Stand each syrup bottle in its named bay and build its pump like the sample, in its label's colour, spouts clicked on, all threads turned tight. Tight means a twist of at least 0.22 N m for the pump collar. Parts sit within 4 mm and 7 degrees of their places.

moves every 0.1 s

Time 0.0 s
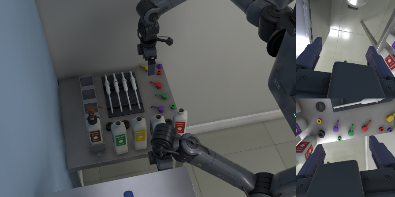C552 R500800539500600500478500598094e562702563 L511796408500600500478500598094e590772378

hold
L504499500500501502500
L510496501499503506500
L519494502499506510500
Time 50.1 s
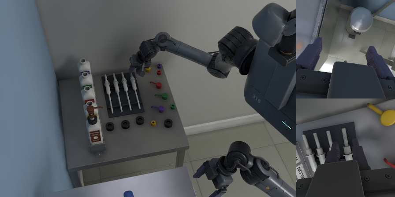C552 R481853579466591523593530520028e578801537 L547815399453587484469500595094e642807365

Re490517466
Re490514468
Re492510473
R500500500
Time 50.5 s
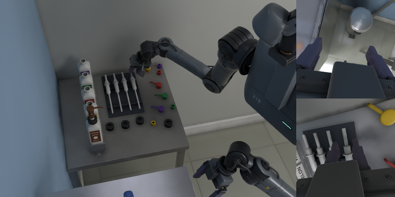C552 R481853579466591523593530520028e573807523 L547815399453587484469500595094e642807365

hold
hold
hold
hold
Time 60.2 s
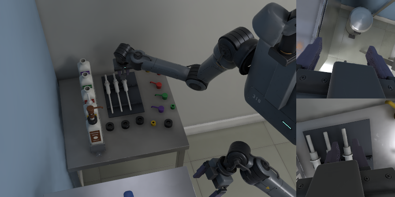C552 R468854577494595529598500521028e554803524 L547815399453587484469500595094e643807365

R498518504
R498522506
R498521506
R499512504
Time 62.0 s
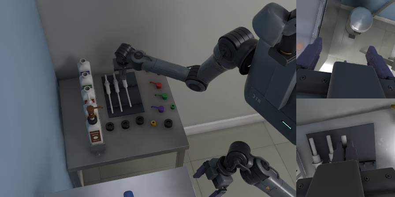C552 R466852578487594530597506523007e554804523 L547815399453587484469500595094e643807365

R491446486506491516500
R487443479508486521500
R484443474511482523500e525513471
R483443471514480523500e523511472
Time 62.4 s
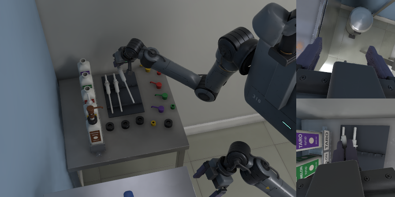C552 R460827569452580536584529546007e564809514 L547815399453587484469500595094e642807365

R484443469516480522500e522508475
R484443468517481522500e521505480
R483443467518482522500e522502490
R483443466518484523500e522501498
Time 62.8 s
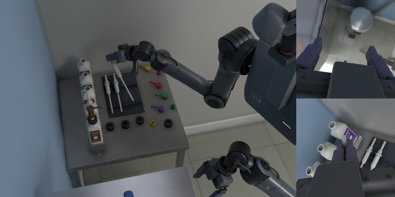C552 R453802555421549536556535575007e573811506 L547815399453587484469500595094e642807365

R484443465519485523500e519500502
R484443464521486523500e513500501
R483444463522488523500e506500499
R483445463522490523500
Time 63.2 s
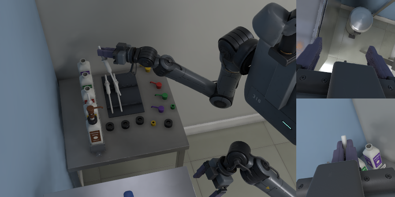C552 R447781541405514529532525591007e578811506 L547815399453587484469500595094e642807365

R481446462522492524500
R479450461520494523500
R476459464516496518500
R475470470511498512500
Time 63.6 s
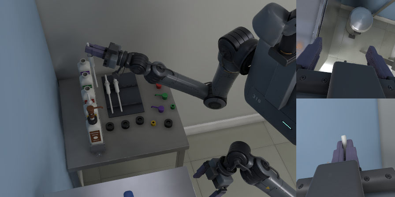C552 R436758524405474518518503598007e571811505 L547815399453587484469500595094e642807365

R478486481505499506500
R483499491502499502500
R491504498
R498502500
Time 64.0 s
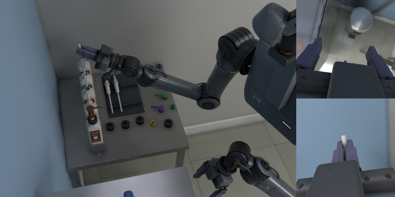C552 R430756520406470516517500599007e564810504 L547815399453587484469500595094e642807365

hold
hold
R500508500
R500519501
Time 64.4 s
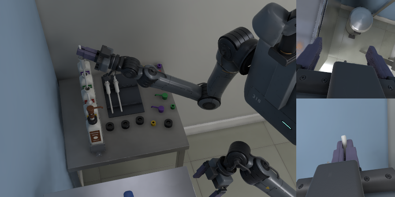C552 R430759520406470516517500599007e564810504 L547815399453587484469500595094e643807365

R500535500
R500547500
R500553500
R500552500
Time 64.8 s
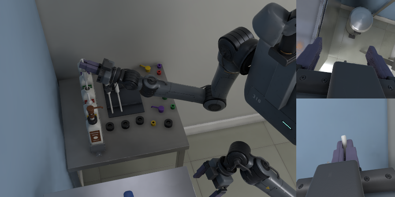C552 R430779520406470516517500599007e570811502 L547815399453587484469500595094e642807365

R500543500
R500533500
R500527500
R500525500
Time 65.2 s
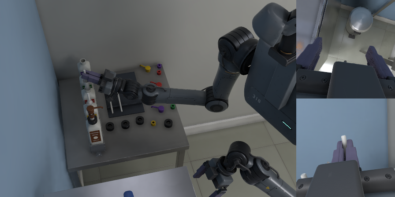C552 R430794520406470516517500599007e572811501 L547815399453587484469500595094e642807365

R500524500
R500523500
R500521500
R500517500
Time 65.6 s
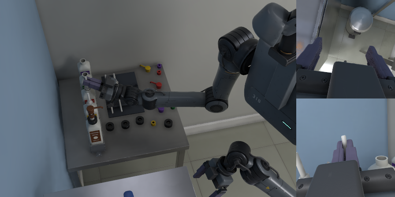C552 R430804520406470516517500599007e572811501 L547815399453587484469500595094e643807365

R499510500
hold
R500500500
hold
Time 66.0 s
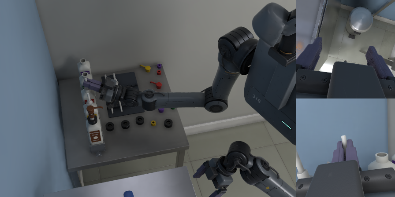C552 R430805520406470516517500599007e571811501 L547815399453587484469500595094e643807365

R501500500500500500521
R500500500
hold
hold
hold
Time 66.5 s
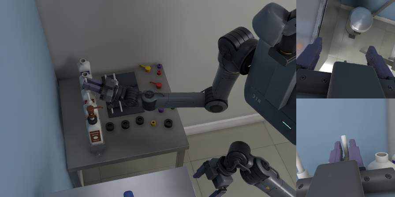C552 R430805520406470516517500599024e571811501 L547815399453587484469500595094e643807365

hold
hold
hold
R508502499
R517504500499501499500
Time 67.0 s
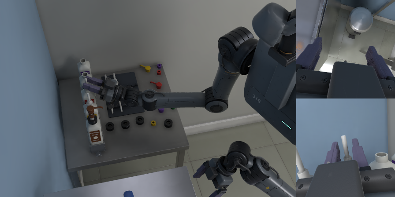C552 R431805520406470516517500599028e572812500 L547815399453587484469500595094e643807365

R525509508496502493500
R527514517491503487500
R521517526485504482500
R513518532481506478500
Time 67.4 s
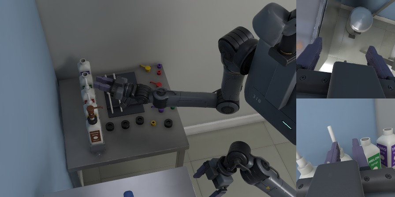C552 R442811527403490523522510597028e584811499 L547815399453587484469500595094e643807365

R509520535480508476500
R508523535479510475500
R508525533479512476500
R509526532480514476500
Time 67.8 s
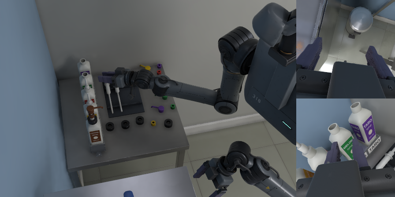C552 R445819540410528532540527588028e581812499 L547815399453587485469500595094e643807365

R509527532481515476500
R510527532481516476500
R510528530482518476500
R511528529484519476500
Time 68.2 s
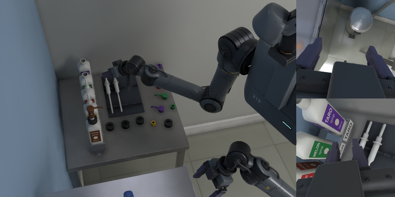C552 R450833556440571537572530562028e566811502 L547815399453587484469500595094e643807365

R511528527485519476500
R511529527487520477500
R510529526489520478500
R510529525492518480500
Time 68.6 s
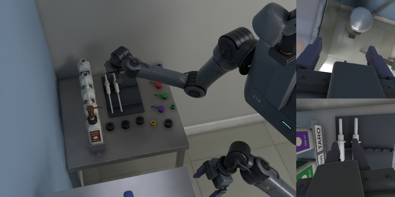C552 R455846568479592532594511532028e549804518 L547815399453587485469500595094e643807365

R507523520495512487500
R504517513498505494500
R502510505499501498500
hold
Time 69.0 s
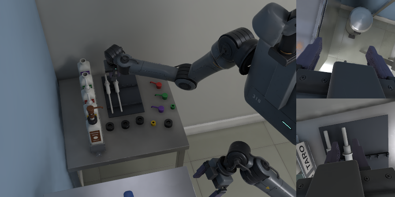C552 R457853574494596529598500521028e541799522 L547815399453587484469500595094e643807365

hold
hold
R499510503
R498520505
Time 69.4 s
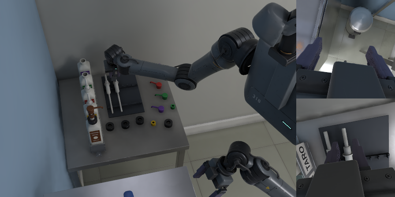C552 R457855574494596529598500521028e541799521 L547815399453587484469500595094e643807365

R498523506
R498520506
R499512504
hold
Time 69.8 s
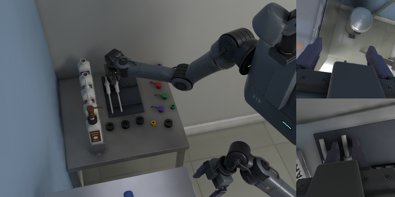C552 R456863577494596529598500521028e538798520 L547815399453587484469500595094e643807365

hold
R500500499500500500472
hold
R500500500
hold
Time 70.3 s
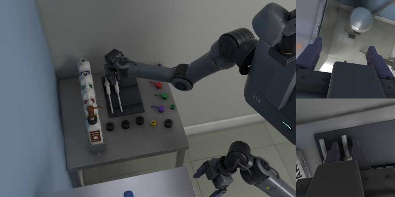C552 R456863577494596529598500521021e538798520 L547815399453587484469500595094e643807365

hold
hold
hold
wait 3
R500492500
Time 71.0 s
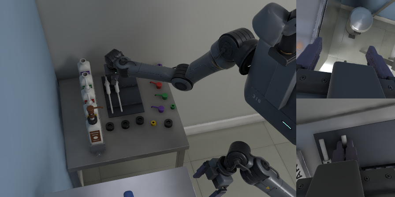C552 R456863577494596529598500521007e538798520 L547815399453587484469500595094e642807365

R499481500501500502500
R497464499504498507500
R495449496507495511500
R493442491512490516500
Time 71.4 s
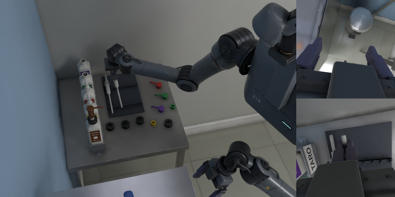C552 R455848576484593534597508525007e545801520 L547815399453587484469500595094e642807365

R489438487516486521500e541515499
R488437483519484522500e540512500
R488436481521484521500e535508502
R487436481522484520500e531504507
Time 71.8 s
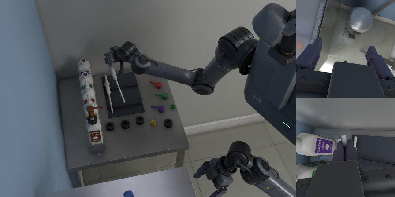C552 R450821569449570549583525550007e561806520 L547815399453587484469500595094e642807365

R487435480523485520500e528500514
R488435479524486520500e522496519
R488435478525487521500e516493520
R486435477525489521500e507492519
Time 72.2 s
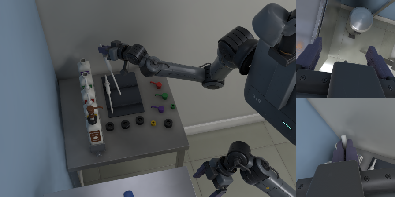C552 R445792560422532554562524575007e571805528 L547815399453587485469500595094e642807365

R485435475526490520500
R482437473526492520500
R479440471525494520500
R474451473521496517500
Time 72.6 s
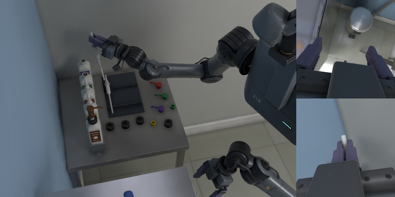C552 R437765548413487547547508588007e566802533 L547815399453587484469500595094e642807365

R471464476515497512500
R475482486508498507500
R481497495
R490503499
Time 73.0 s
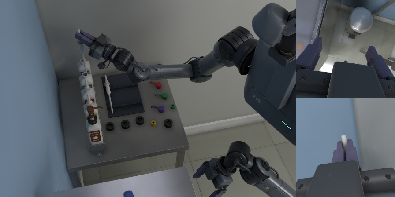C552 R426756542414470542544500590007e555800532 L547815399453587484469500595094e642807365

hold
hold
hold
R500509500e502500502
R501520501
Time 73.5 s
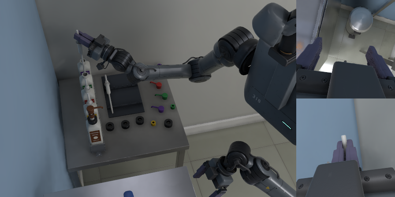C552 R426758542414471542544500590007e555800532 L547815399453587484469500595094e642807365

R501535501
R500547499
R500553499
R500552500
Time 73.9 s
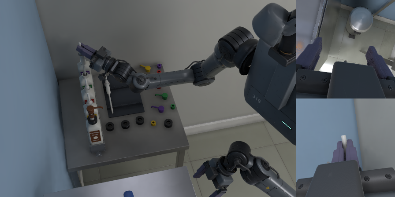C552 R426776542414471542544500590007e559803528 L547815399453587484469500595094e642807365

R500544500
R500533500
R500527500e499501495
R500525500
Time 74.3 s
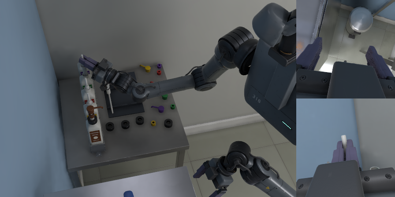C552 R426791542414471542544500590007e559805524 L547815399453587484469500595094e642807365

R500524500
R500524500
R500522500
R500517500
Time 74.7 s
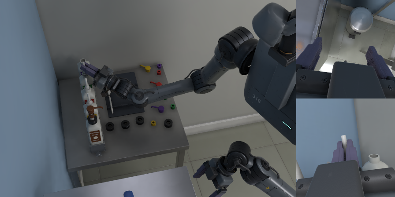C552 R426803542414471542544500590007e558806521 L547815399453587484469500595094e643807365

R500509500
hold
R500501500
hold
R500501500500500500521
hold
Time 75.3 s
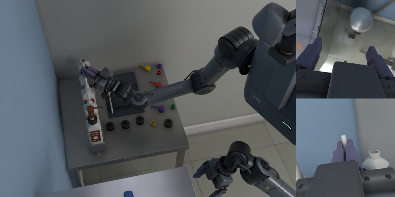C552 R426805542414470542544500590007e558806520 L547815399453587484469500595094e643807365

hold
hold
hold
hold
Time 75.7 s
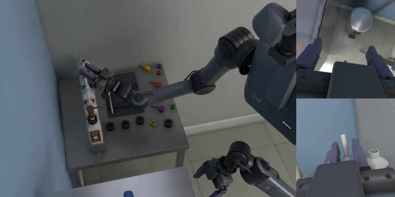C552 R426806542414471542544500590028e558806520 L547815399453587484469500595094e643807365

hold
hold
R508501497500500499500
R518504494498501497500
R528509494493503490500
